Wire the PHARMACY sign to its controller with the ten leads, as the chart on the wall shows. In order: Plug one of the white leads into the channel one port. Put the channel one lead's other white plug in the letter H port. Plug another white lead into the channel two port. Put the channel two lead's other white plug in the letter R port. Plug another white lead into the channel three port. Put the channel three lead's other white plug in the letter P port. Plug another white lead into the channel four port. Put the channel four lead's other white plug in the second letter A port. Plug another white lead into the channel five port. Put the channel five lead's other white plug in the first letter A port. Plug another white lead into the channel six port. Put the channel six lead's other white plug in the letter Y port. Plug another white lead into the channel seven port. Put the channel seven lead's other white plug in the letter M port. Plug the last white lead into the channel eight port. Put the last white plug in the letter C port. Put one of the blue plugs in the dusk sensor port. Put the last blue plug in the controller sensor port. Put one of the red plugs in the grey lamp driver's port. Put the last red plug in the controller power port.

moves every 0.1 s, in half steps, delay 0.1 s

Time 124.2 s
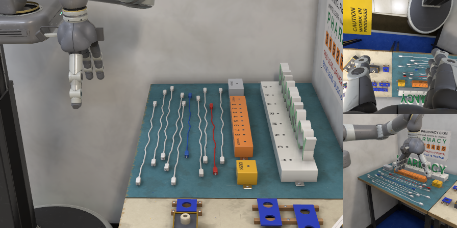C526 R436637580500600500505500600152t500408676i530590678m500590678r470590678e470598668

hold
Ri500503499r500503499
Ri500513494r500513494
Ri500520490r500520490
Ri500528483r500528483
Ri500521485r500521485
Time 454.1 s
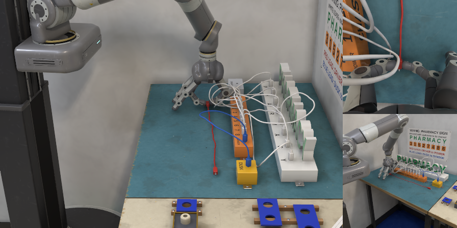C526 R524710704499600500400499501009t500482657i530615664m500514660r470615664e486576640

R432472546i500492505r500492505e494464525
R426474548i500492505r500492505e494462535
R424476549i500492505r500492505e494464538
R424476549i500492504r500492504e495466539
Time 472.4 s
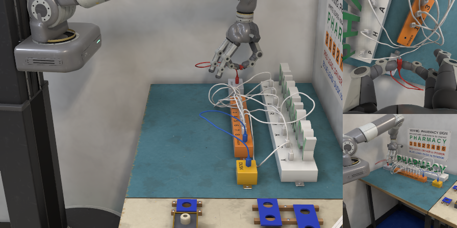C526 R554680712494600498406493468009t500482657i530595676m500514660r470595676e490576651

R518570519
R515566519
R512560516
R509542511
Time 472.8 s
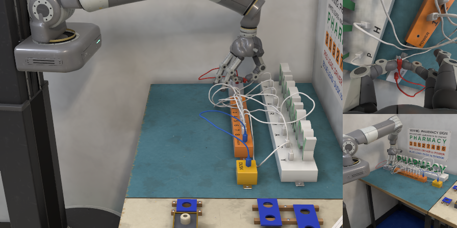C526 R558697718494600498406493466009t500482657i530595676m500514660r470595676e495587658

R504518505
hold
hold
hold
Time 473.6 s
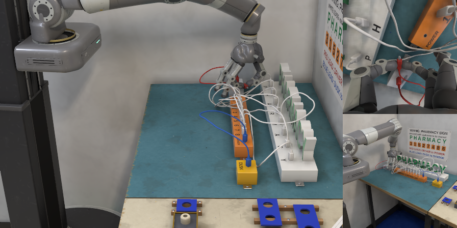C526 R559702719495600498406494467009t500482657i530595676m500514660r470595676e496591661

R502520496499500498500
R500520500496500498500
R498520504493500498500
R498514507490500497500
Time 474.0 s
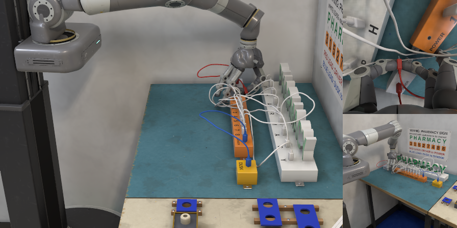C526 R559707719496600496406495467009t500482657i530595676m500513660r470595676e497595661

R496508508489500496500
R497502505492500496500
R498500504
hold
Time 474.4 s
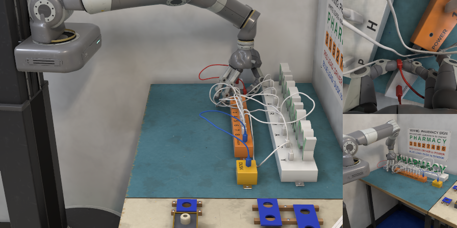C526 R559709720498599490406495467008t500482657i530595676m500513660r470595676e497594666

hold
hold
R500498500
R502486493t500507497i500505498m500488494r500505498
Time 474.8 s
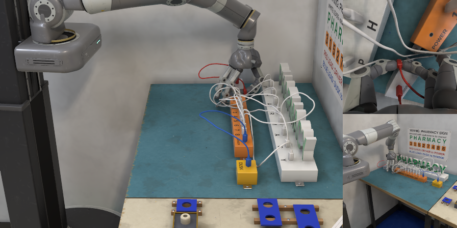C526 R559709720498599490406495467008t500482657i530595676m500513660r470595676e497594666

R504468486t500512494i500506497m500480488r500506497
R504442486t500516491i500503499m500475483r500503499
R502422493i500499501r500499501
R502412499t500516491i500496502r500496502
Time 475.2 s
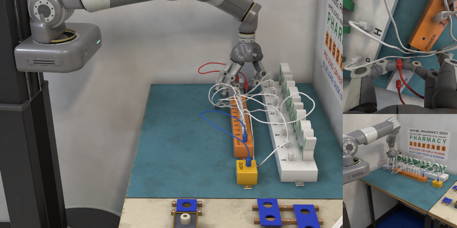C526 R560699718499600490406495467007t500483657i530600674m500512659r470600674e496590664

R500410497e487454490
R501410494500500503500i500497501
R497416487504498505500
R486440466516494508500
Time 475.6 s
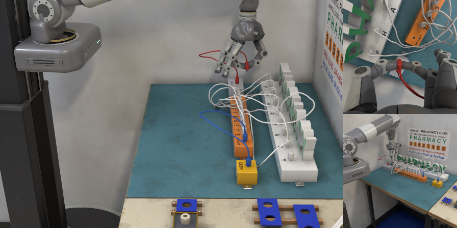C526 R560679717498600491406495467006t500483657i530595676m500512659r470596676e493578661

R473468437528490513500
R468490421536486517500
R469508425536486517500e472546384
R478538449526490513500
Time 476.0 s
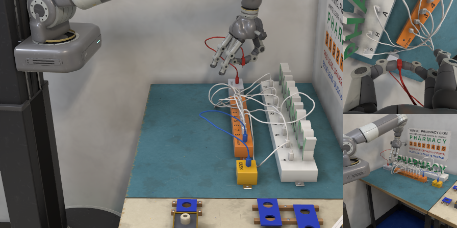C526 R554673704489599511410495458006t500483657i530595676m500512659r470596676e487575642

R489564473516496508500m500474484r500499500
R495576491
R498576497501500502500
R499566498
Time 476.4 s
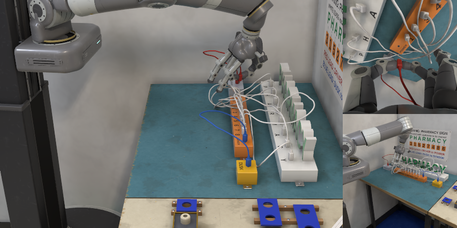C526 R551687699484596521411495454006t500483657i530595676m500512660r470595676e486587631

R500550500
R500528500
R500508500
hold
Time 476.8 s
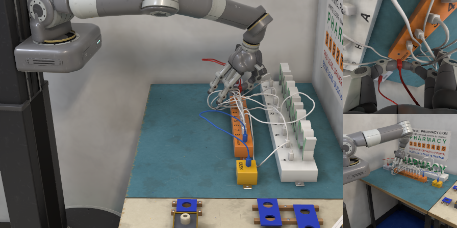C526 R551696699483596521411495454006t500483657i530595676m500512660r470595676e487593632

hold
hold
hold
R500504500491500495500
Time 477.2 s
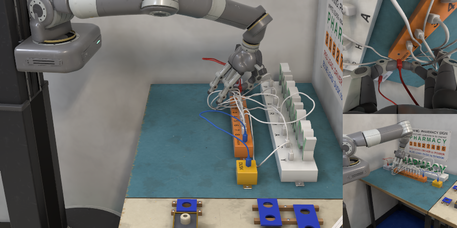C526 R551696699484596521411495454006t500483657i530595676m500512660r470595676e487593632

R501510502480498490500
R498512504476498489500e510474533
R498514504479500489500
R500516500488500494500
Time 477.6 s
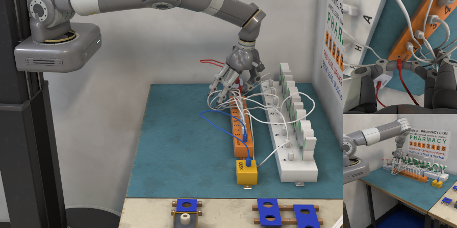C526 R551698699490599507411494455006t500483657i530595676m500512660r470595676e489589636

R500516500496500498500
R500512500
hold
R500504500
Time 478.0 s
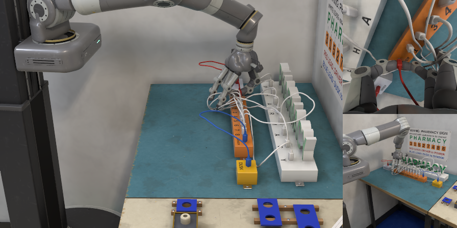C526 R551700699492600503411494455006t500483657i530595676m500512660r470595676e490588639

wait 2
R500512500
R500520500
R500524500
R500526500
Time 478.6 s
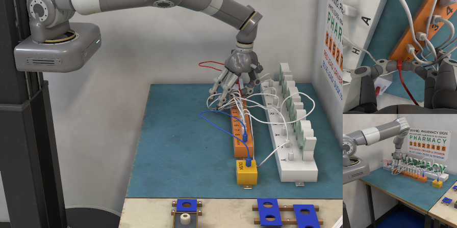C526 R551701699492600503411494455006t500483657i530595676m500512659r470595676e490589639

hold
R499514498
R499504498
R499496498
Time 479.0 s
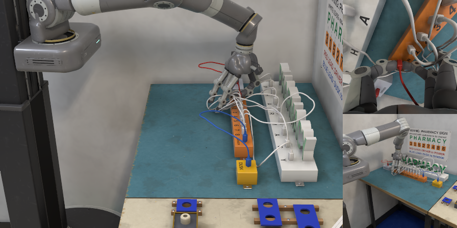C526 R551703699492600503411494455007t500483657i530595676m500513659r470595676e490590639

R499496498
hold
R500498500
hold
Rt500517490m500474483
Rt500512493i500507497m500482488r500508496
Rt500502498i500517491m500496496r500517491
